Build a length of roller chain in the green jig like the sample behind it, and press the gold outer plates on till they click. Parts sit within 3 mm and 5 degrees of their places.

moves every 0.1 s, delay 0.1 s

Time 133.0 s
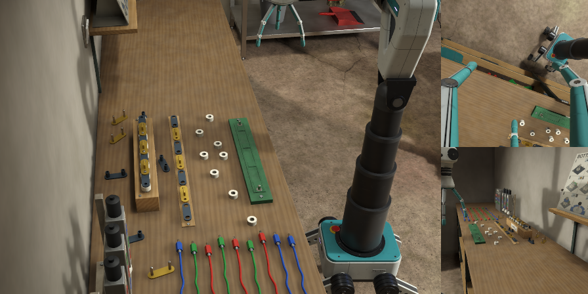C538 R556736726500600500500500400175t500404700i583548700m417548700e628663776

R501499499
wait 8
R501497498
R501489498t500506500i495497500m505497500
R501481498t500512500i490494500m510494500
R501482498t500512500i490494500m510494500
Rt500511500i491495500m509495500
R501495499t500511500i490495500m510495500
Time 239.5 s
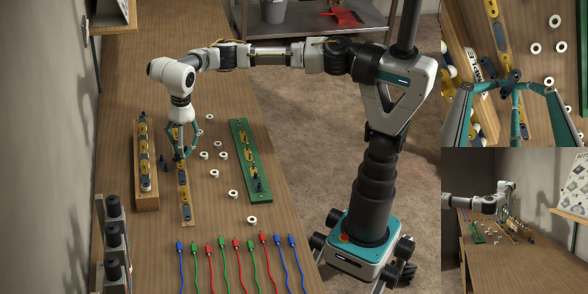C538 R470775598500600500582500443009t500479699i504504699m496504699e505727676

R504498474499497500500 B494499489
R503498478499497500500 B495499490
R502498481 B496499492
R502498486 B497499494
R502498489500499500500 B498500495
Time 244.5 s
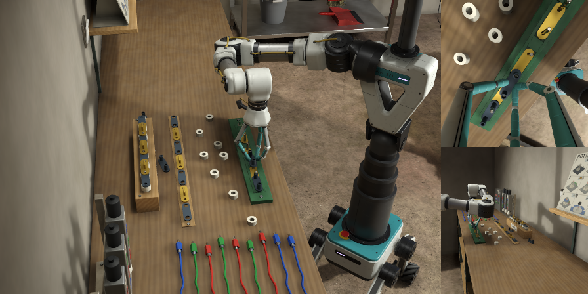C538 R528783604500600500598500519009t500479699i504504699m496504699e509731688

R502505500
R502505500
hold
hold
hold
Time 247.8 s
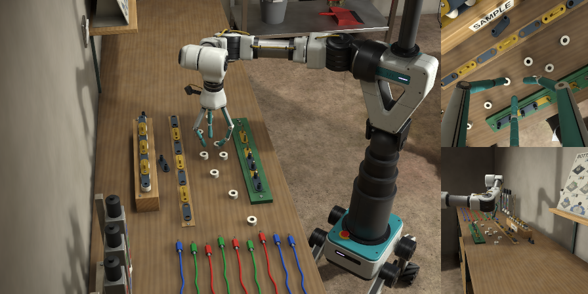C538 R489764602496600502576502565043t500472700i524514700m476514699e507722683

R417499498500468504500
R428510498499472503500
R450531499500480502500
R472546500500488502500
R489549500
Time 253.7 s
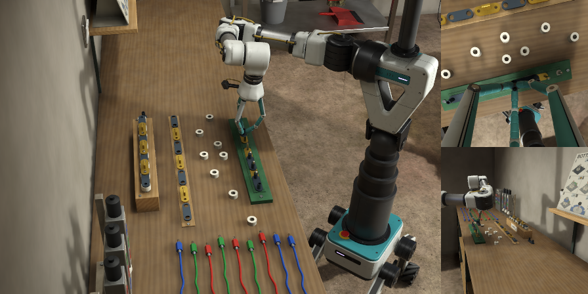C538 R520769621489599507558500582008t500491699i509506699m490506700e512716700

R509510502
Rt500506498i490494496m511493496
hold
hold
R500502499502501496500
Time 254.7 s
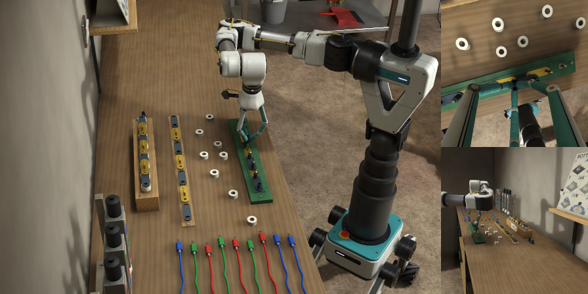C538 R523775622497599511560493579008t500490699i509506699m490506700e512718700

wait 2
R502499500
R502500500
R502502500
R501504500
R501505500
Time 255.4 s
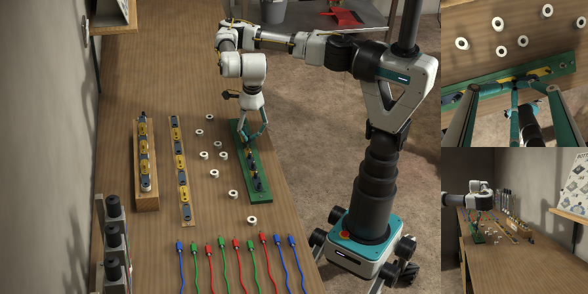C538 R523775622497599511560492579008t500490699i509506699m490506700e512719699

R501505500t500508498i489493496m513493495
R502505500t500509497i488492494m514492494
R502505501t500510497i486491494m515491493
R502506501
R501506500i486492494
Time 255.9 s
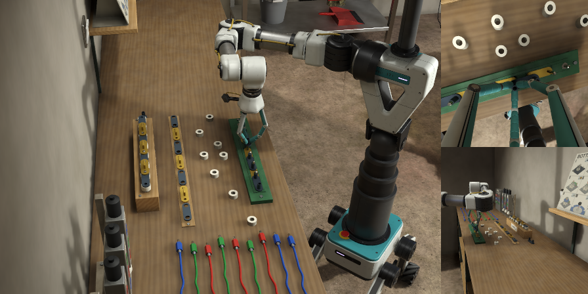C538 R523778622497599511560492579008t500490699i509505699m491506699e512719700

R501506500
R501505500
R502505500
R502505500
R502506500
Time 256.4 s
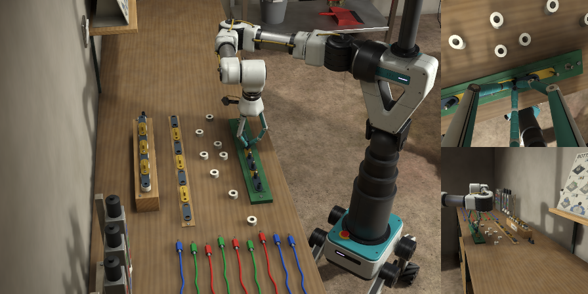C538 R523781622497599511560493579008t500490699i509505699m491506699e512720700

R501506500
R501504500
hold
hold
R502499500
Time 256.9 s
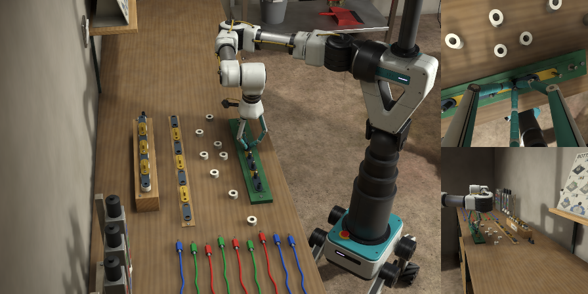C538 R523784622497599512560492579008t500490699i509505699m491506699e512720700

hold
hold
R501498500t500505498i493496497m507495497
R501496500t500501500i499500500m500500501
R501495500t500499500i501500500m499500500
R502493500t500498500i501501500m499501500
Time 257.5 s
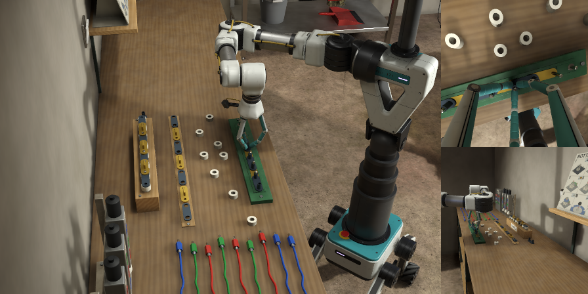C538 R523783622497599511560492579009t500490699i509505699m490506700e512720701

R502490500t500498500i502501500m499501499
R501485500t500497500i502501500m498501500
R498472502t500492500i507504500m493504500
R491462506500502500500t500487500i511506500m489506500
R473465516499506499500t500488500i511506500
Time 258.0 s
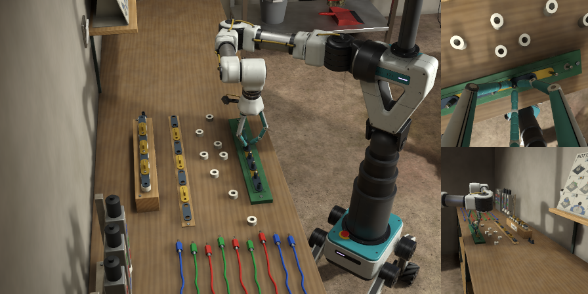C538 R522779622497599511560493579018t500485700i513507700m486508700e512719700

R454476527498511499500m494503500
R439487535497514499500
R433493539497516500500
R432496539497516501500
R432497539497516501500
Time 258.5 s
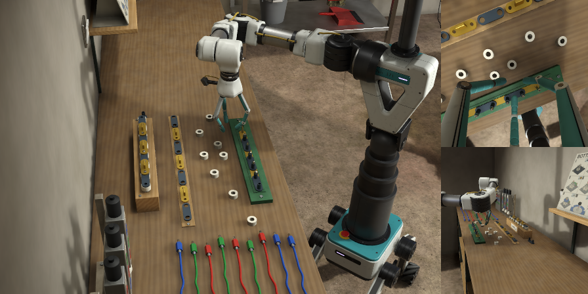C538 R507769630500600509569493572041t500473700i524513700m477513700e517718711

R432498539497516501500
R433499539497516501500
R433500539498516502500
R433501538497516502500
R433502538497516502500
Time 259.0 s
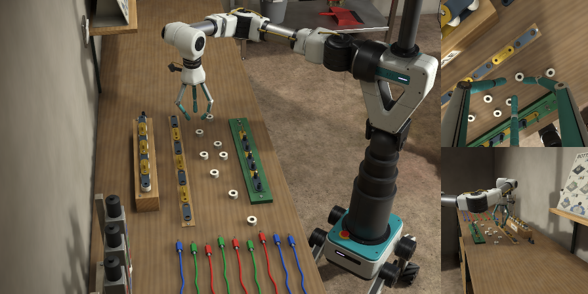C538 R478769646502600504584496554041t500473700i524513700m477513700e521717718

R433504538497516502500
R433506538499516502500
R434508538499515502500e486500476
R436514536500515502500e483499469
R442519533500514502500e482498465
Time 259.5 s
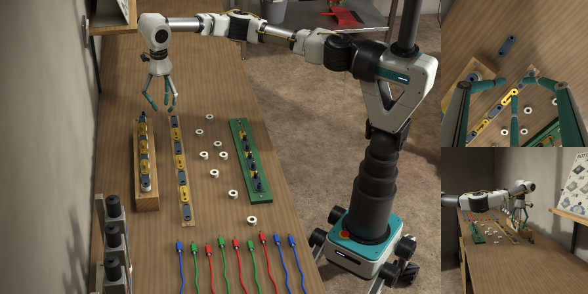C538 R446772663502600500595498531041t500473700i524513700m477513700e518718712

R458524524501510502500
R476525514501506502500
R491518506
hold
R501502500
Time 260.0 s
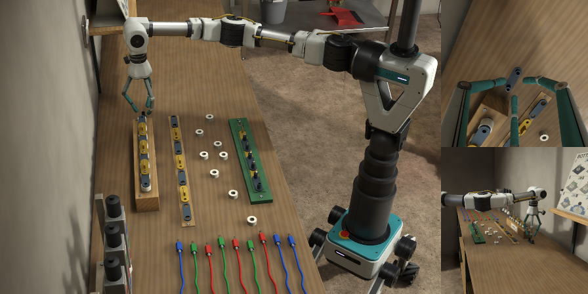C538 R430781672501600500598499518041t500473700i524513700m477513700e514718703

hold
hold
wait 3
R503498499
hold
hold
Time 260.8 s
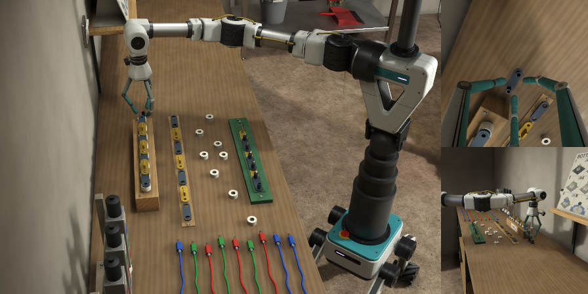C538 R429782672500600500598500518041t500473700i524513700m477513700e514718704

hold
R504500500t500501500i498499500m501499500
R505504500500499500500t500506499i493496498m507496498
R505510500t500501500i499500500m501500500
R504516500
R503518499t500498500i502502501m497502501
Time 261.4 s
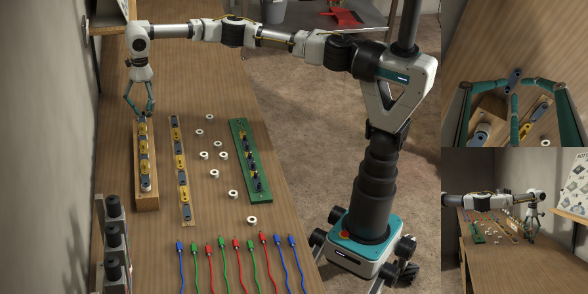C538 R430784672500600500598500519034t500476699i520512699m480512699e514718705

R502518500
R502513500
R502509500
R502504500
hold
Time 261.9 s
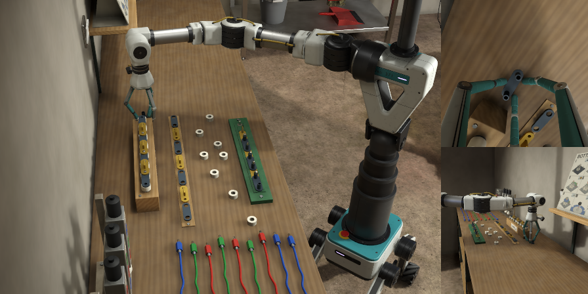C538 R430791672500600500598500519038t500475699i522513700m478513700e514720705

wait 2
Ri501500500
Rt500504500i496497500m504497500
hold
Rt500504500m504497500
Rt500504500i496497500m504498500
Rt500499500i495497500m505498500
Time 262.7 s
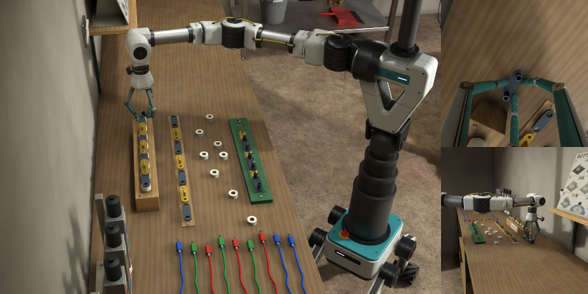C538 R430791672500600500598500519031t500478699i519511700m481511700e514720705

Rm505497500
Ri495497500m505497500
Ri495497500m504497500
Ri495497500m505497500
Ri495497500m505496500
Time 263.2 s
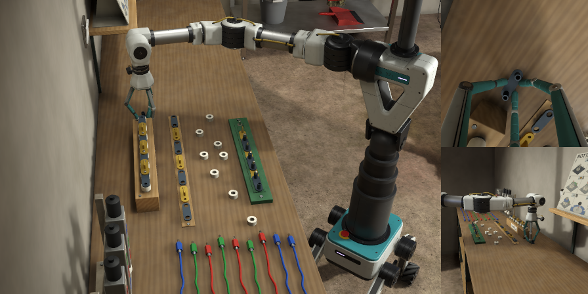C538 R430791672500600500598500519024t500476699i514508700m487508700e514720705

Ri495496499m505496499
Ri495496499m505496499
Rt500501500i495496499m505496499
Ri495497500
Rt500501500i496497500m504497500
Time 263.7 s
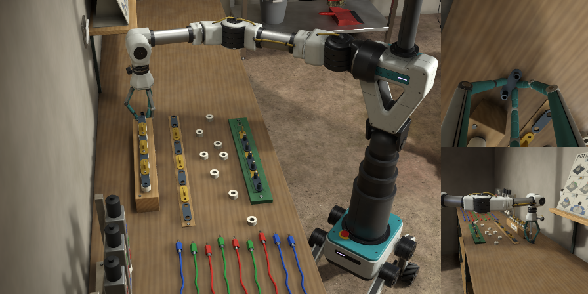C538 R430791672500600500598500519017t500475700i508505700m492505700e514720705

Ri495497500m504497500
Rt500504499i497497498m503497499
Rt500509497i491494495m508494495
R502498501
R502495501t500508498i490494496m509494496
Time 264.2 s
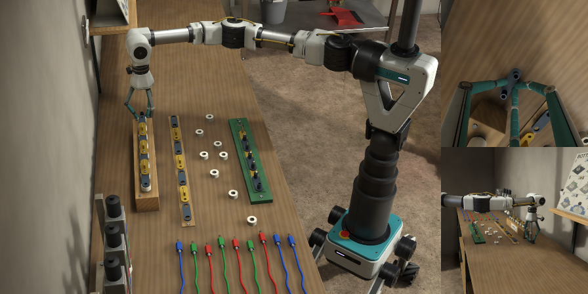C538 R430791672500600500598500519010t500477699i505503699m495503699e514720705

R502486501t500508499i489493496m510494496
R503472500t500510498i488492495m512493495
R514461497t500511497i487492494m513492494
R533456493t500512496i486491493m515491493
R552460489t500513496i484490492m516491492
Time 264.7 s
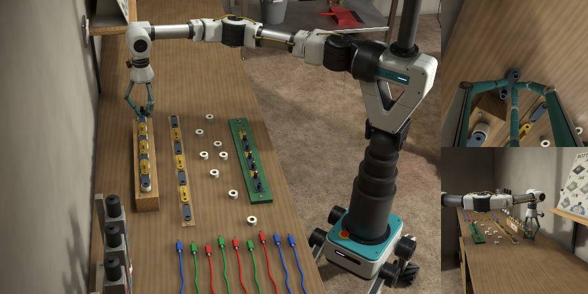C538 R432783672500600500598500519009t500477699i504503699m495503699e515719706

R567469487t500514496m516490492
R575478485500501500500
R578486484
R580491484
R580495483e525501531
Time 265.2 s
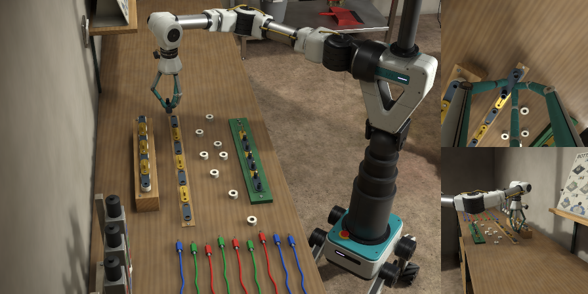C538 R459772666498600500598501518009t500478699i504503699m496503699e525717723

R580497483
R580499483
R580501484499501498500
R579502484
R578504483
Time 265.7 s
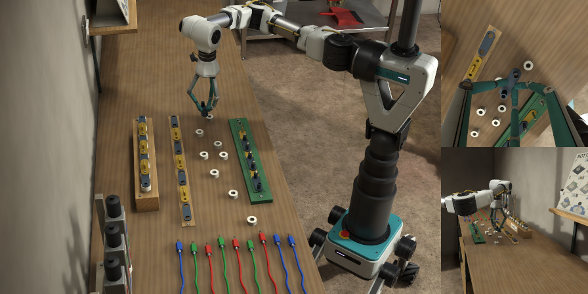C538 R488772660498600500598502518009t500478699i504503699m496503699e535717735

R576506484e513501511
R568509486e510502508
R554510489e507502505
R536509493e505501503
R519506496
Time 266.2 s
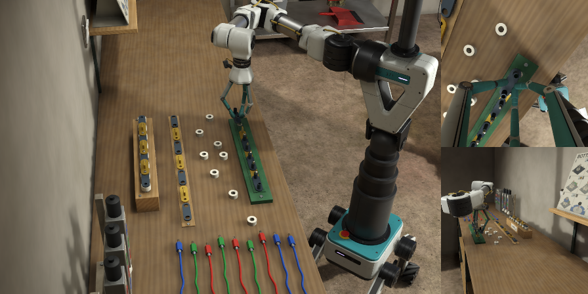C538 R519776654499600500599501517009t500478699i504503699m496503699e540717739

R508502499
hold
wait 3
R501499500
hold
R500499500
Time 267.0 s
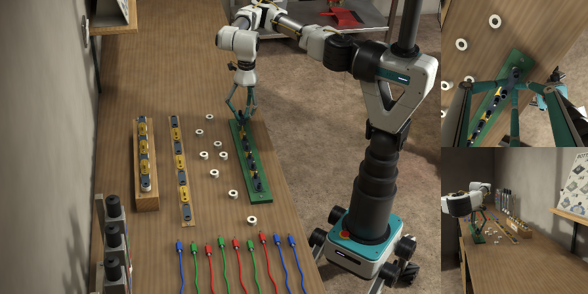C538 R522777654500600500599500517009t500478699i504503699m496503699e540717740

hold
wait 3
R502499500
R502500500
R503502500
R502504500
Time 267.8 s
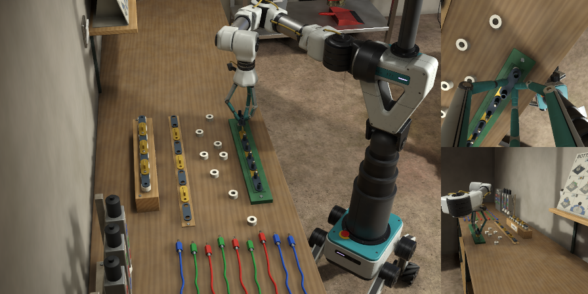C538 R521777654500600500599500517009t500478699i504503699m496503699e540717740

R502505500
R502505500
R502505500
R501505500
R501505500
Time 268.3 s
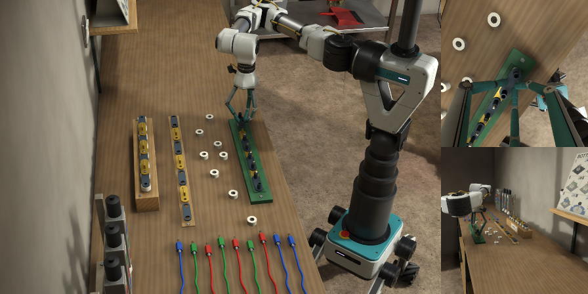C538 R522780654500600500599500517009t500478699i504503699m496503699e541717740

R501505500
R502505500
R502506500
R502506500
R501506500
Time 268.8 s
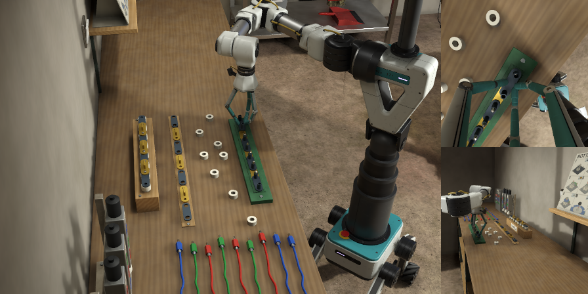C538 R521782654500600500599500517009t500478699i504503699m496503699e541716740

R501505500
R502505500
R502504500
hold
hold
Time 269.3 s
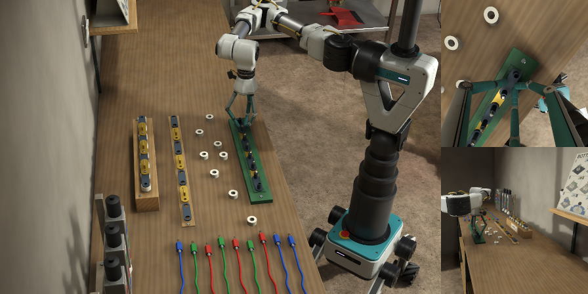C538 R521785654500600500599500517009t500478699i504503699m496503699e541716740

hold
hold
R501499500t500512497i487491493m513492494
Rt500505498i500499497m500499497
Rt500498500i515507500m486507500
R502497500t500495501i520510501m481510501
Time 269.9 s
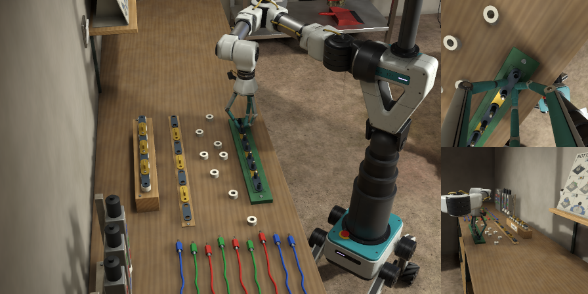C538 R521786654500600500599500517010t500478698i505504698m495504698e541716740

R502495500t500493502i519510502m482510502
R502492500t500496501i509505501m491505501
R501489500
R501485500
R500474501
